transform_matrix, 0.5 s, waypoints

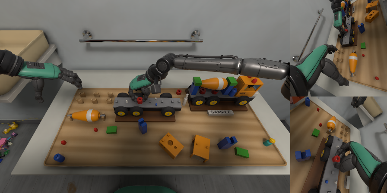R 502 24 835, -1 -5 -100, 23 97 -5, 20, tips 15 29 124, 24 65 125, 6 63 125, -10 40 61, -21 40 55. L 444 302 940, 0 1 -100, -53 85 1, 96, tips 15 19 120, 21 -112 120, 4 -113 121, -12 -113 118, -29 -110 98. Base. Head 0 43. Camera 136 0 1291, 64 0 -77, 0 -100 0
right matrix: -0.974 0.227 -0.005 0.502 0.227 0.973 -0.047 0.024 -0.005 -0.047 -0.999 0.835; gripper: 0.020; thumb: 0.015 0.029 0.124; index: 0.024 0.065 0.125; middle: 0.006 0.063 0.125; ring: -0.010 0.040 0.061; little: -0.021 0.040 0.055
left matrix: -0.845 -0.535 -0.002 0.444 -0.535 0.845 0.010 0.302 -0.004 0.010 -1.000 0.940; gripper: 0.096; thumb: 0.015 0.019 0.120; index: 0.021 -0.112 0.120; middle: 0.004 -0.113 0.121; ring: -0.012 -0.113 0.118; little: -0.029 -0.110 0.098
base: 0.000 0.000 0.000
head: 0.001 0.751

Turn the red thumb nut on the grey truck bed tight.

right matrix: -0.560 0.828 -0.018 0.500 0.828 0.559 -0.048 0.026 -0.030 -0.042 -0.999 0.835; gripper: 0.005; thumb: 0.016 0.038 0.121; index: 0.023 0.060 0.124; middle: 0.006 0.060 0.124; ring: -0.010 0.041 0.057; little: -0.021 0.041 0.052
left thumb: 0.015 0.019 0.119; middle: 0.004 -0.112 0.122; little: -0.029 -0.111 0.098
head: 0.002 0.751
